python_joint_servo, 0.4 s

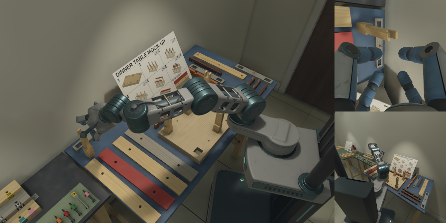R joints 12 -52 50 46 57 47 53, 781 167 1045, 59 -24 -77, 24 -86 45, 46, tips 0 -33 158, 33 0 157, 0 33 157, -32 0 158. Torso joints 585. Base. Camera 342 727 1881, 16 -63 -76, -97 -24 0
arm.servo_j([0.207, -0.916, 0.870, 0.810, 0.992, 0.824, 0.924])
arm.gripper.move(0.046)
arm.move_thumb(0.000, -0.033, 0.158)
arm.move_index(0.033, 0.000, 0.157)
arm.move_middle(0.000, 0.033, 0.157)
arm.move_ring(-0.032, 0.000, 0.158)
torso.move(0.585)
base.move(0.000, 0.000, 0.000)

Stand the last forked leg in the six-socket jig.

arm.servo_j([-0.132, -0.463, 1.007, 0.603, 0.932, 0.817, 0.834])
arm.gripper.move(0.047)
arm.move_thumb(0.000, -0.033, 0.157)
arm.move_middle(0.000, 0.032, 0.157)
